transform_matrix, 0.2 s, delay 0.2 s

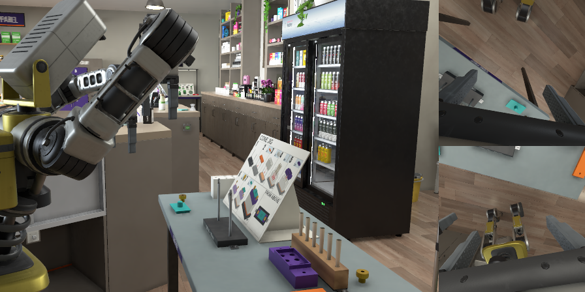R 313 -134 387, 0 0 -100, 0 -100 0, 110. L 328 91 272, 0 0 -100, 0 100 0, 110. Base. Camera -282 -1041 479, 65 74 -16, 75 -66 1
right matrix: 1.000 -0.001 0.003 0.313 -0.001 -1.000 0.000 -0.134 0.003 0.000 -1.000 0.387; gripper: 0.110
left matrix: -1.000 -0.001 0.001 0.328 -0.001 1.000 -0.002 0.091 -0.001 -0.002 -1.000 0.272; gripper: 0.110
base: 0.000 0.000 0.000

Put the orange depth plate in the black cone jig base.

right matrix: 1.000 0.000 0.000 0.314 0.000 -1.000 0.001 -0.135 0.000 -0.001 -1.000 0.387
left matrix: -1.000 -0.001 -0.001 0.329 -0.001 1.000 -0.001 0.090 0.001 -0.001 -1.000 0.271
base: 0.107 -0.009 -0.166
